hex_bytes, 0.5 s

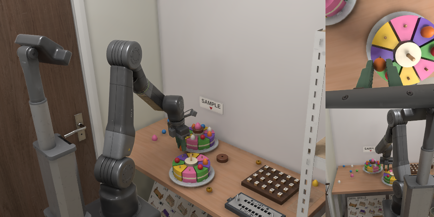R 30 880 1499, 11 99 6, 53 -1 -85, 23. Base. Camera 999, -3 41 91, 100 7 0

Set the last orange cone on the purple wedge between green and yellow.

7C880499F8147F281FFF3800800800
